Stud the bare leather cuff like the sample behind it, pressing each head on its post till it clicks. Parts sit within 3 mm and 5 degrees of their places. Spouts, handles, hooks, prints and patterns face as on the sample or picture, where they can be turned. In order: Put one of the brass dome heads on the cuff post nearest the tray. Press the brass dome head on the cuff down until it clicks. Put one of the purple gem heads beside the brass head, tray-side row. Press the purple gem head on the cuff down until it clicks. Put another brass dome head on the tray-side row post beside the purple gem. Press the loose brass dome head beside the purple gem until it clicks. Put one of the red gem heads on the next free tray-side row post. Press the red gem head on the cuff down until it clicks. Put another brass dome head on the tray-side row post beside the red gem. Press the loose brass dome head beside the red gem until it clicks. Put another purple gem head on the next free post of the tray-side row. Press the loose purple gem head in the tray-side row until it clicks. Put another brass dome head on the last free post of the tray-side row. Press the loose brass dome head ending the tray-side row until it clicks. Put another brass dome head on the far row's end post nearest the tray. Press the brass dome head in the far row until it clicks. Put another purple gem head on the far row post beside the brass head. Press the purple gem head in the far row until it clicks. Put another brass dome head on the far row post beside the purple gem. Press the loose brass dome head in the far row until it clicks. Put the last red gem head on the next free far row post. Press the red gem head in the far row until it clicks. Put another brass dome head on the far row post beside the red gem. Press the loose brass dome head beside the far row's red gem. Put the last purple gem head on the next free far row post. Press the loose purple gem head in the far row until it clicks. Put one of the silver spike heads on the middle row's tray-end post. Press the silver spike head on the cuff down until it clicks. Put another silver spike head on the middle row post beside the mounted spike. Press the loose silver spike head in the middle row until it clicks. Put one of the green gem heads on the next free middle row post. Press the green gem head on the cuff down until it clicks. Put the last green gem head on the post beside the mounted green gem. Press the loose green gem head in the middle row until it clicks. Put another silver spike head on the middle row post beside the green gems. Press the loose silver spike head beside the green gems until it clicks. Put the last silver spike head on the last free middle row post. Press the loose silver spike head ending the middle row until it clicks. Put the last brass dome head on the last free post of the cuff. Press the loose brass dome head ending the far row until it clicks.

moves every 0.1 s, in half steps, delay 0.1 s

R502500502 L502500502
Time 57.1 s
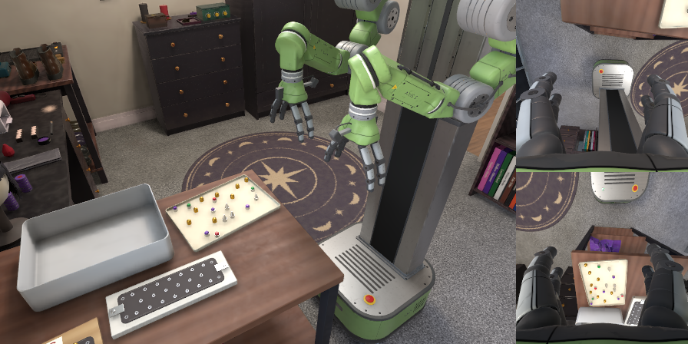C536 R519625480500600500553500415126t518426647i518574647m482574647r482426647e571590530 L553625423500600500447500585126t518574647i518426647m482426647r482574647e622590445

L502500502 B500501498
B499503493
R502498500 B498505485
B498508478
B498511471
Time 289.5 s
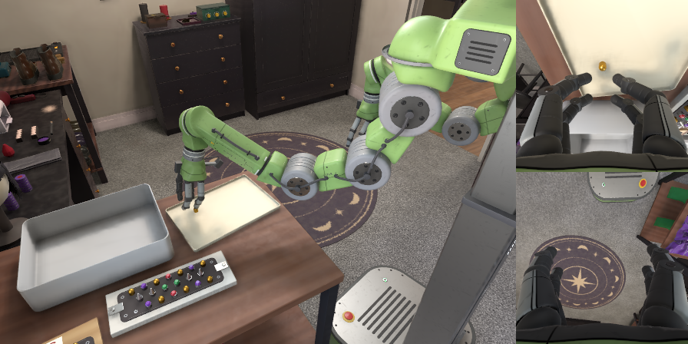C536 R591661519500600500424500435126t518426647i518574647m482574647r482426647e648626475 L440662441477597489543500410029t518522646i518477646m482478646r482522646e523632427

hold
L502500500
hold
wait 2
L502520498t500495500i500505500m500505500r500496500
L502542498t500490500i500510500m500510500r500490500
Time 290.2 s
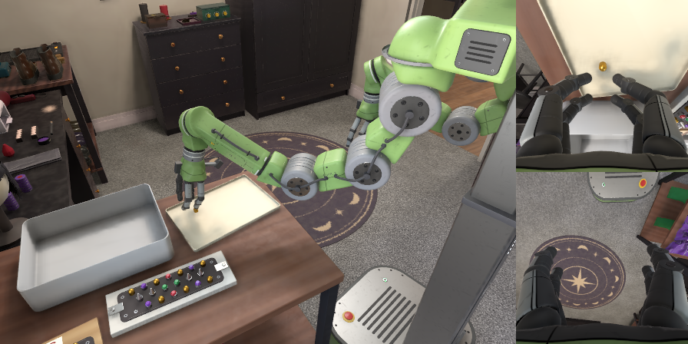C536 R591661519500600500424500435126t518426647i518574647m482574647r482426647e648626475 L440663441477597489543500410029t518522646i518477646m482478646r482522646e522632427

L502534500t500497499i500504499m500505499r500496499
L502514500t500499500i500501500m500501500r500500501
Lt500497500i500503500m500503500r500497500
Lt500496501i500503501r500497501
Lt500496500i500504500m500504500r500495500
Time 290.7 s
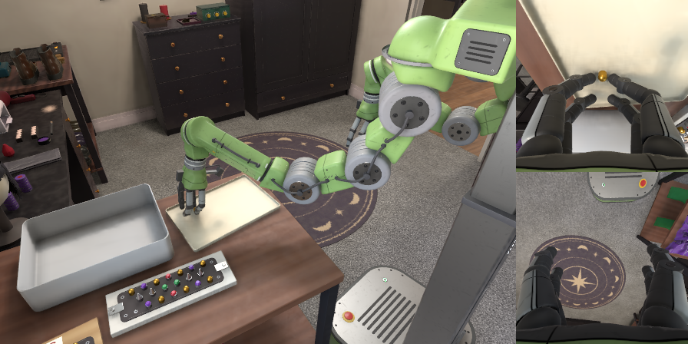C536 R591661519500600500424500435126t518426647i518574647m482574647r482426647e648626475 L440670441477597489543500410015t518515646i518484646m482485646r482516647e524635426

Lt500498499m500503499r500497499
Lt500494498i500508497m500508497r500492497
Lt500495498
Lt500497499i500505498m500503499r500497499
hold
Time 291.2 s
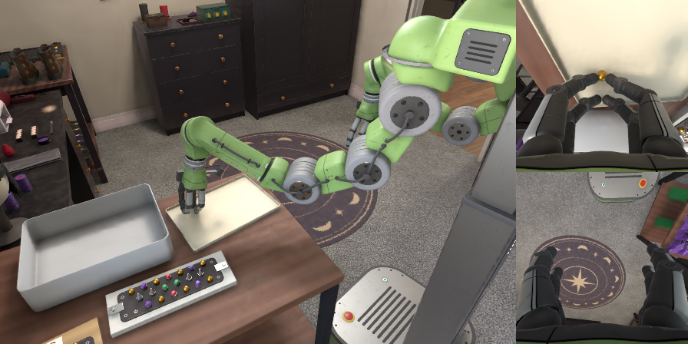C536 R591661519500600500424500435126t518426647i518574647m482574647r482426647e648626475 L440670441477597489543500410009t518512646i518487646m482493644r482508644e524635426

Li500504499
hold
hold
L502488500
L504478498t500497499i500505498
L507464487m500501500r500499500
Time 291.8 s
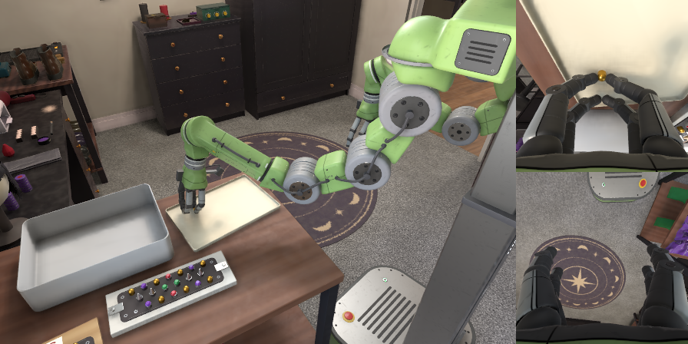C536 R591661519500600500424500435126t518426647i518574647m482574647r482426647e648626475 L440669441477597489543500410009t518512646i518487646m482492644r482508644e524635426

L509458469i500506498
L512468439t500496499
L518486412i500506498m500501500r500499500
L522496399m500502500
L522496399t500494498i500507497m500503499r500497499
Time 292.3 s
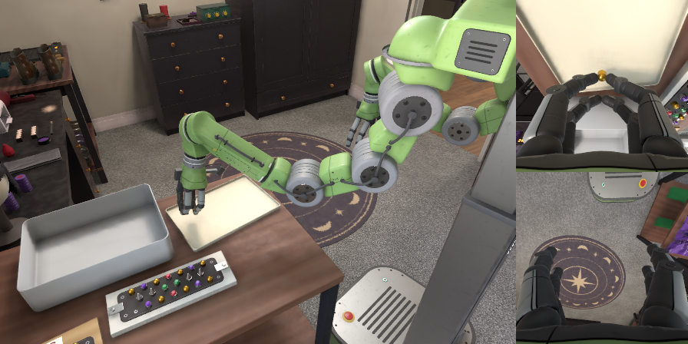C536 R591661519500600500424500435126t518426647i518574647m482574647r482426647e648626475 L443661428476597489543500410009t518512647i518487646m482493645r482508645e526634421

L520494400i500509497m500504499r500496499
L520492400
L520486400
L517484402
L495488406
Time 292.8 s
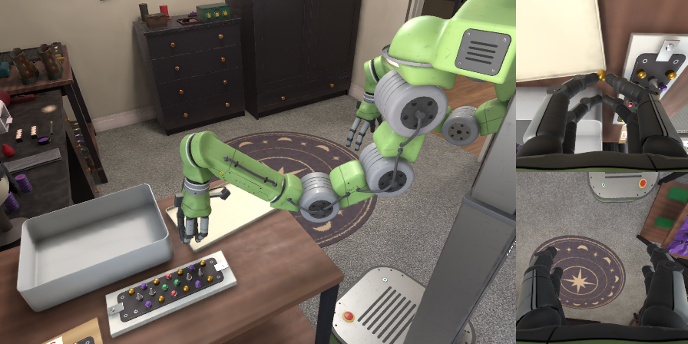C536 R591661519500600500424500435126t518426647i518574647m482574647r482426647e648626475 L449660401476597489543500410008t518512647i518487646m482494645r482507645e531636409

L471494410
L450498416
L434498424
L429496429
L431496430
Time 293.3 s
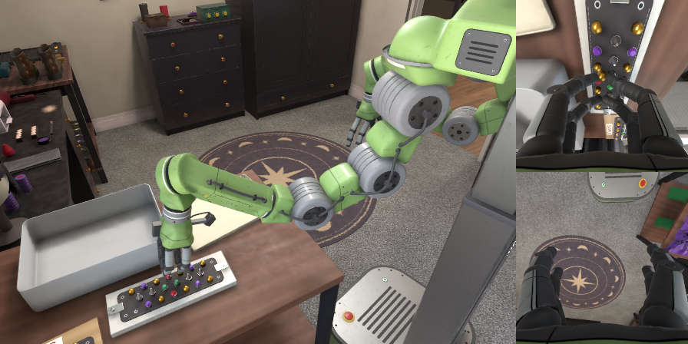C536 R591661519500600500424500435126t518426647i518574647m482574647r482426647e648626475 L442658379477597489543500410008t518512647i518488646m482494645r482507645e522631399

L431496428
L433498430
L447502447
L464506465
L482504484
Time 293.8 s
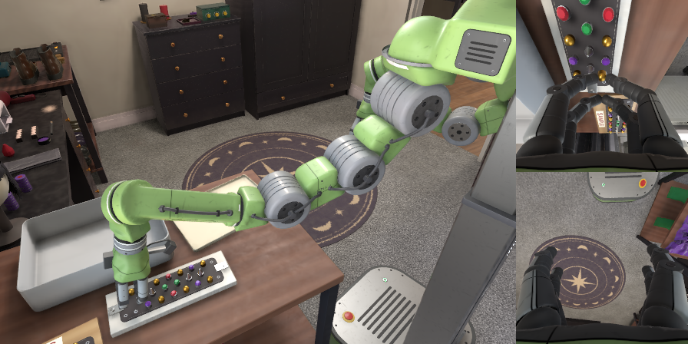C536 R591661519500600500424500435126t518426647i518574647m482574647r482426647e648626475 L422659358478597489543500410008t518512647i518488646m482494645r482507645e507618389

L496500496
hold
hold
hold
L502514502
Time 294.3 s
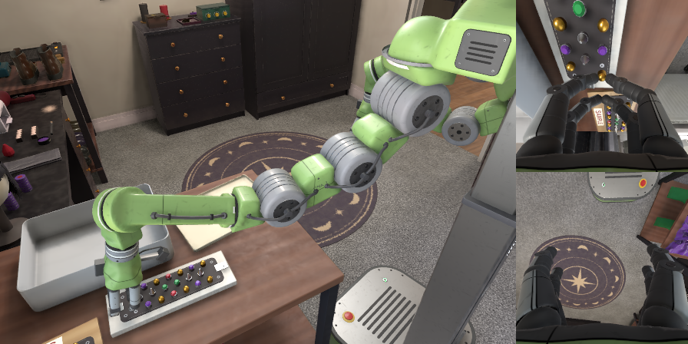C536 R591661519500600500424500435126t518426647i518574647m482574647r482426647e648626475 L420660356477597489543500410008t518512647i518488646m482494645r482507645e505616387

L502530502
L502528502
L502516500
L502506500
hold
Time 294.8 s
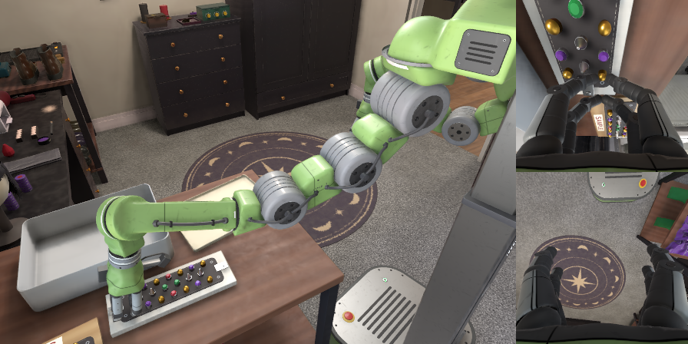C536 R591661519500600500424500435126t518426647i518574647m482574647r482426647e648626475 L419665356477597489543500410008t518512647i518488646m482494645r482507645e506618388

hold
hold
hold
Lt500497499i500503499m500502499r500498499
L504498500t500499500i500500501m500501500r500499500
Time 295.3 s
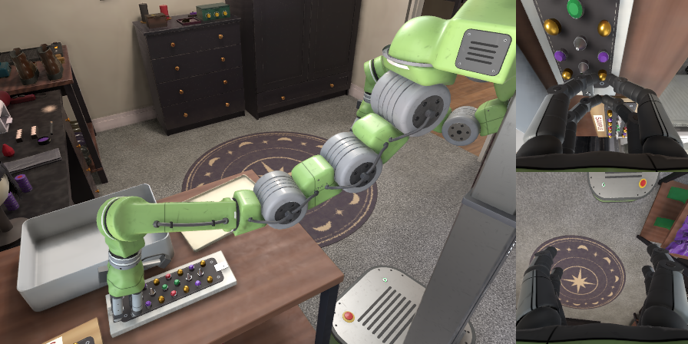C536 R591661519500600500424500435126t518426647i518574647m482574647r482426647e648626475 L419665356477597489543500410008t518512647i518488646m482494645r482507645e506618388

Lt500501500i500499500m500499500r500501500
L502498500t500502500i500498500m500498500r500502500
L502490500t500502500i500498500m500497500r500503500
L504484502t500503500i500497500m500497500r500503500
L504486502i500497500m500494501r500505501
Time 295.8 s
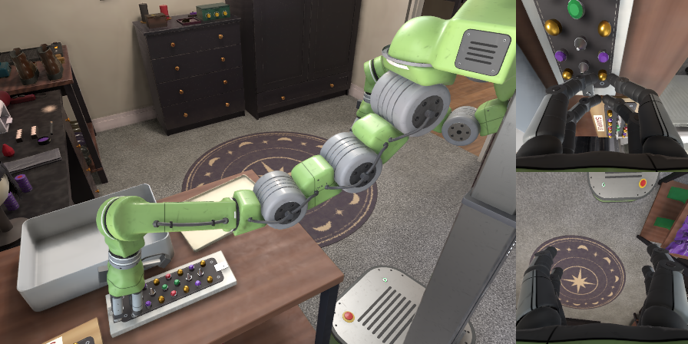C536 R591661519500600500424500435126t518426647i518574647m482574647r482426647e648626475 L419665356477597489543500410012t518514647i518486646m482492645r482509645e506617388

Li500498500m500494501r500505501
L502494500m500494501r500505501
Lr500504501
hold
hold
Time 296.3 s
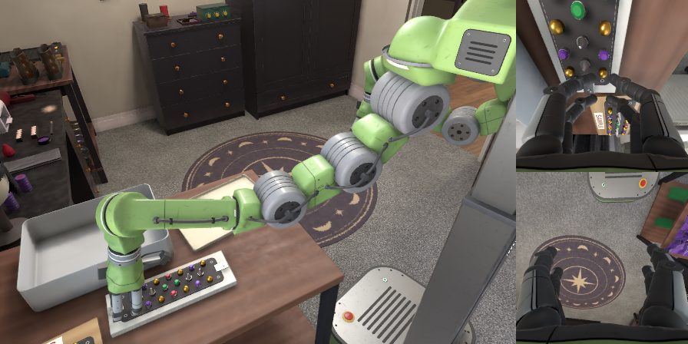C536 R591661519500600500424500435126t518426647i518574647m482574647r482426647e648626475 L419663356477597489543500410017t518516647i518484646m482485646r482515646e506617388

Lt500494499i500504500m500504500r500495500
Lr500495500
L504498500t500494500i500505500m500504500r500495500
Lt500495500i500505500m500504500r500495500
Lt500496500i500505500m500504500r500495500
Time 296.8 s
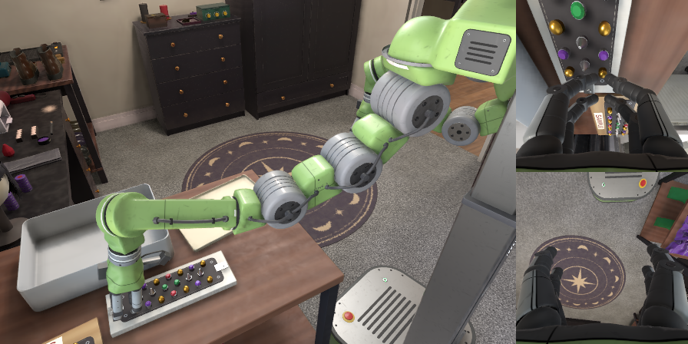C536 R591661519500600500424500435126t518426647i518574647m482574647r482426647e648626475 L420663356477597489543500410006t518510647i518488646m482488646r482511647e506617388

Lt500495500i500505500m500504500r500495500
Li500505500m500505500r500495500
Lt501500500i500505500m500505500
L502508500t500498499i500502499m500501500r500499499
L502526500t500493496i500509495m500508496r500491495
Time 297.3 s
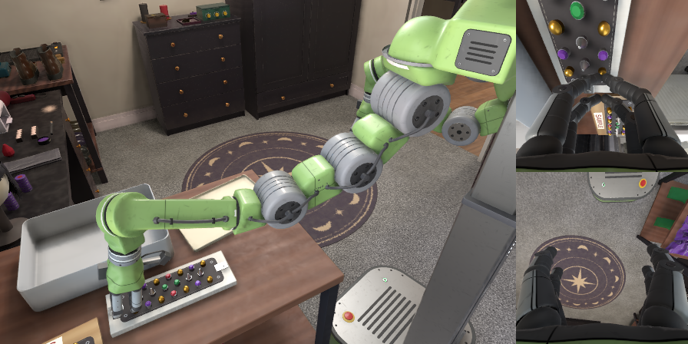C536 R591661519500600500424500435126t518426647i518574647m482574647r482426647e648626475 L420663356477597489543500410000t518507647i518493647m482493647r482506647e506617388

L504542500t500492497
L504560500
L504566500i500510497r500492497
L504564502
L502564504
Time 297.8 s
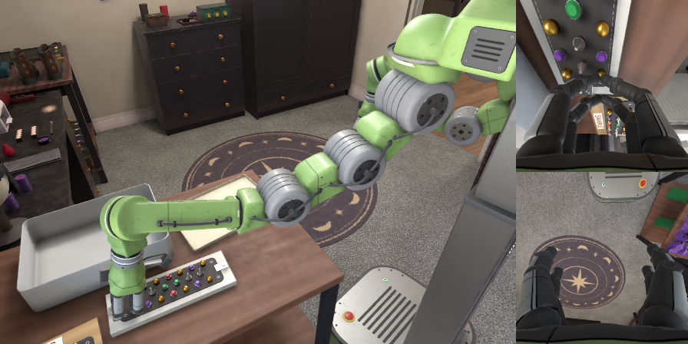C536 R593661519499600500424499435126t518426647i518574647m482574647r482426647e648626475 L420665355475596488543500410000t518505645i518490646m482493646r482505646e506617387

hold
hold
L502524504t500497499i500506498m500503498r500496498
L504484504t500499500i500501500m500501500r500500501
L513454507t500501500i500499500m500499500r500501500
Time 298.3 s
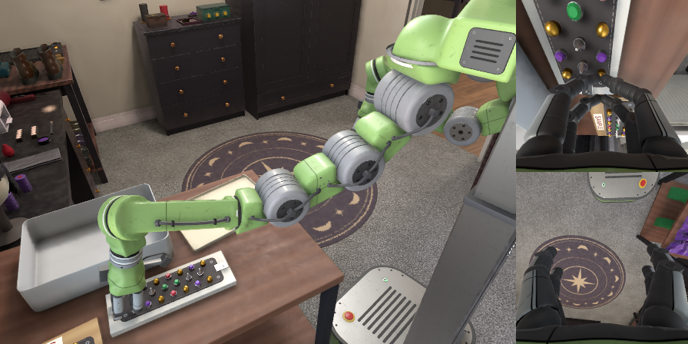C536 R592661519500600500424500435126t518426647i518574647m482574647r482426647e648626475 L420664356477597489543500410000t517505646i518490646m482493646r482505646e505617387

L531432511t500502500i500497500m500498500r500503500
L568438522t501509500i500491500m500493500r500509499
L595456529t501515501i500486500m500487500r500515500
L602470532t501519501i500482500m500483500r500519500
L600474533t500517500i500484500m500483500r500517500
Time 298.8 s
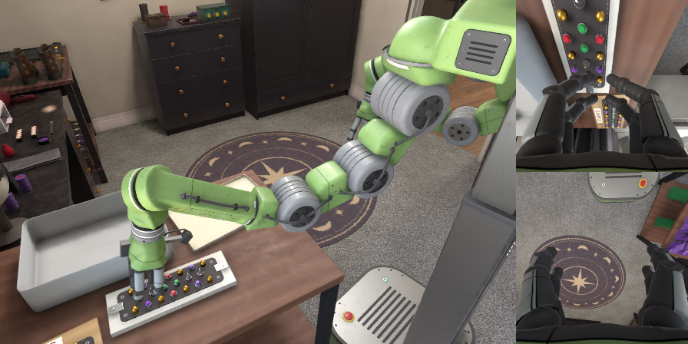C536 R591661519500600500424500435126t518426647i518574647m482574647r482426647e648626475 L432652360476596488543500410014t518514646i518483646m482486646r482513646e514623390

L598476533t500510500i500491500
L593476529t500505500i500497500r500506500
L560482518
L525492506
hold
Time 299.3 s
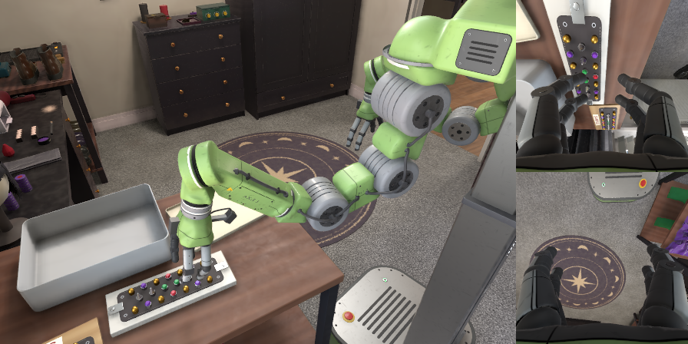C536 R591661519500600500424500435126t518426647i518574647m482574647r482426647e648626475 L455646369476596488543500410045t518530646i518469646m482470646r482530646e530629396

hold
L500498500
hold
hold
hold
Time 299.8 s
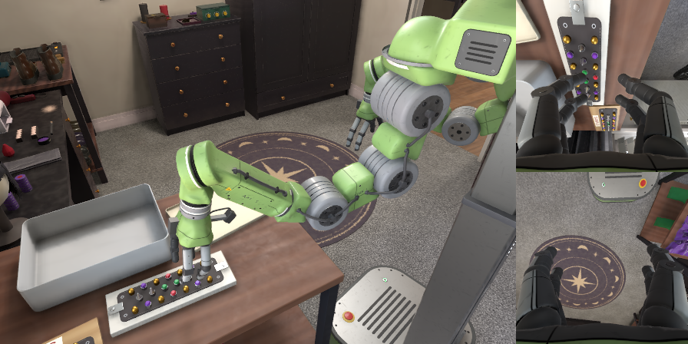C536 R591661519500600500424500435126t518426647i518574647m482574647r482426647e648626475 L455646368477597489543500410045t518530646i518469646m482469646r482530646e530628396

hold
hold
hold
hold
hold
hold
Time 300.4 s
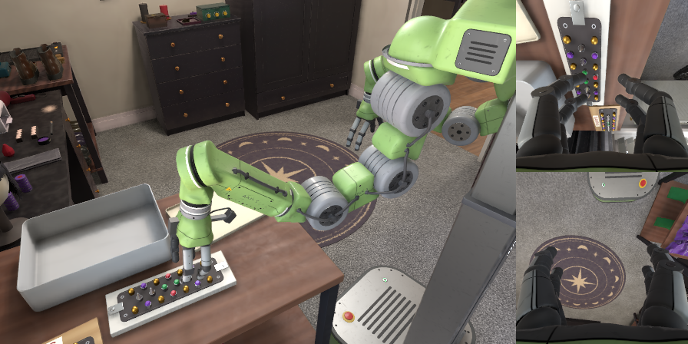C536 R591661519500600500424500435126t518426647i518574647m482574647r482426647e648626475 L455646368477597489543500410045t518530646i518469646m482469646r482530646e530628396

hold
hold
hold
hold
hold
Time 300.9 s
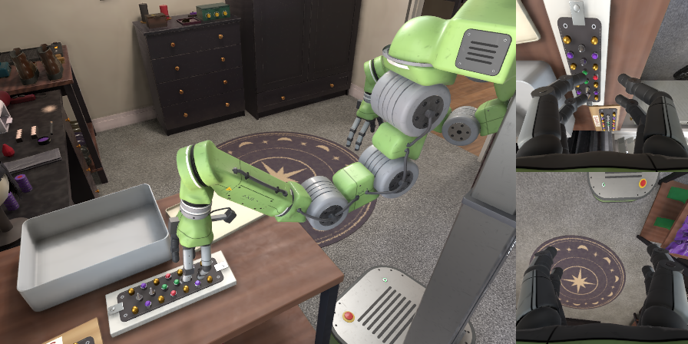C536 R591661519500600500424500435126t518426647i518574647m482574647r482426647e648626475 L455646369477597489543500410045t518530646i518469646m482469646r482530646e530628396

done
